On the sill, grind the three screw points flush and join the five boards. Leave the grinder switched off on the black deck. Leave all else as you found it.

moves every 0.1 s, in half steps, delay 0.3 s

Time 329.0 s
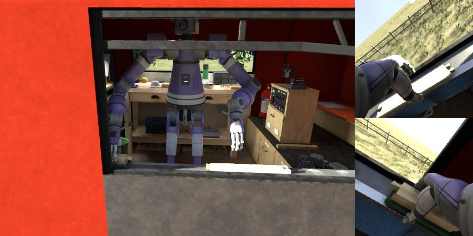C516 R421631526510598483497483401084t515497625i521596626m504597626r488597622e410548620 L573611524500600500506500600068t515494625i521412625m504412625r488411621e616548610

R500496500t500504500i500496500m500496500r500496500
Rt500504500i500496500m500495500r500496500
R499500497t500504500i500496500m500495500r500496500
Ri500496500m500499500r500496500
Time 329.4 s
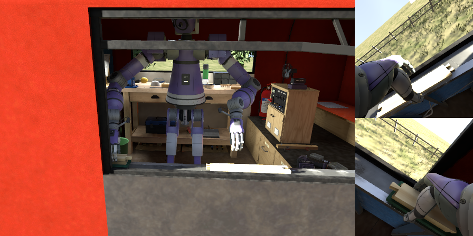C516 R420629527510599501501501400073t515503625i521591626m504591626r488592622e405541613 L573611524500600500506500600068t515494625i521412625m504412625r488411621e616548610

R501500498t500503500i500496500m500501500r500495500
R501500498t500503500i500496500r500495500
Rt500504500i500495500r500495500
Rt500504500i500495500r500495500
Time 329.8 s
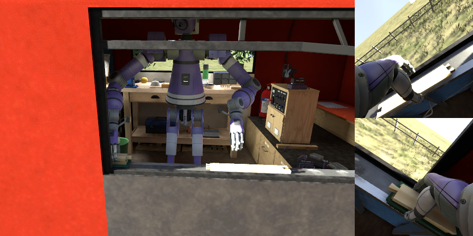C516 R420629526511599502501502400064t515507625i521586626m504587626r488587622e406540612 L573611524500600500506500600068t515494625i521412625m504412625r488411621e616548610

Rt500504500i500495500r500495500
Rt500504500i500495500r500495500
Rt500507499m500498499r500499500
Rt501524496i500489498m500493499
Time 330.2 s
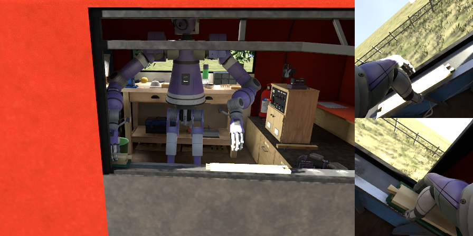C516 R420629526511599502501502400059t515511625i521581626m504588626r488581622e406540612 L573611524500600500506500600068t515494625i521412625m504412625r488411621e616548610

Rt503538490i499480496m501489498
Rt503540489i499477495m501489499r500494499
Rt503540487i499471493m500489498r500492498
Ri499470493
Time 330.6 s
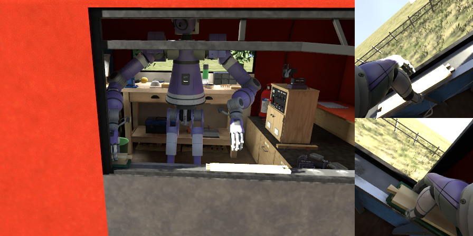C516 R420629526511599502501502400053t515515624i521580626m504585625r488580622e406540612 L573611524500600500506500600068t515494625i521412625m504412625r488411621e616548610

Rr501492499
hold
hold
R516476504500492500500 L493500501500510500500
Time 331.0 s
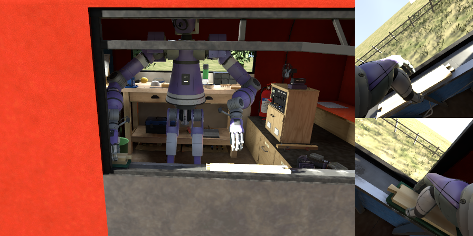C516 R420629526511599502501502400050t516516624i520580625m504581625r487580621e406540612 L573611524500600500506500600068t515494625i521412625m504412625r488411621e616548610

R535456510500482500500 L486500503500520500500
R567464521499466502500 L478498506500532500500
R599486531500452500500 L471498508500544500500
R615494536501446498500e499492487 L467498508500552500500
R617494536501444498500 L465498507500554500500
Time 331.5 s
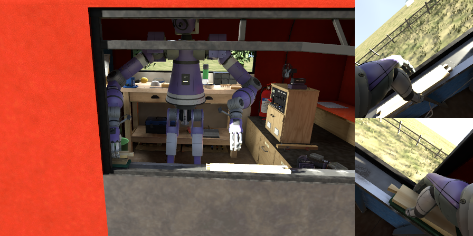C516 R424624527511599502508501400050t516516624i520580625m504580625r487579622e403538613 L571611525500600500513500599068t515494625i521412625m504412625r488411621e617547609

R615494536498442499500 L465496507500552500500
R619496537498442499500t501540487m501492499 L464496509500554500500
R619494537501442498500 L464498509502554501500
R617494536501444498500 L464498509502554501500
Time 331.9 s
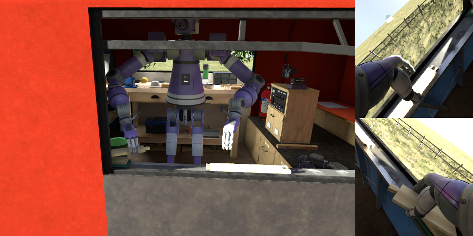C516 R446622534509599506543501410050t516516624i520580625m503580625r487579622e403537611 L564611526501600500547500588068t515494625i521412625m504412625r488411621e620542604

R613494535501446498500 L465496507501552503500
R617494536500444500500 L462496508499554502500
R615494536500444500500 L464498509500552500500
R611494536501446498500 L467498508500548500500
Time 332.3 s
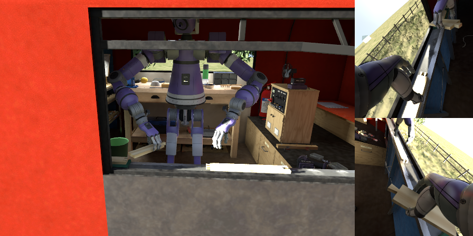C516 R471621543506599508577501436050t516516624i520580625m504581625r488580622e408540605 L557611528501600500577499563068t515494625i521412625m504412625r488411621e620538596

R599496531501452498500e556516451 L472498506500542500500
R580496526500460500500 L479498504500534500500
R557496519498472499500 L485498505500522500500
R536498512500484500500 L490500504500514500500
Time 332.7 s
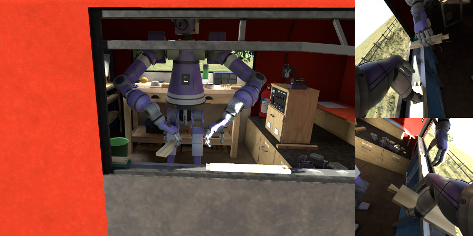C516 R496620551503599510596500473050t516516624i520580625m504581625r488580622e419546596 L549610530500600500595500530068t515494625i521412625m504412625r488411621e615538590

R513498505500492500500
R504498500
hold
hold
